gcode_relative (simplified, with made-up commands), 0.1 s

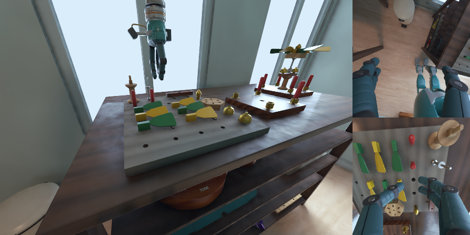R 566 -255 132, -1 0 -100, 97 -22 -1, 29, tips 0 -24 145, 12 22 146, -12 22 146. L 472 243 299, 0 0 -100, 0 -100 0, 126, tips 0 75 145, 12 -74 147, -12 -74 147. Base. Head -35 25. Camera 175 -53 170, 74 -52 -42, -57 -82 0

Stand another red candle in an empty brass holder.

T1 G91 G1 X2.0 Y6.5 Z-7.2 A0.3 B0.0 C0.0 S29.0
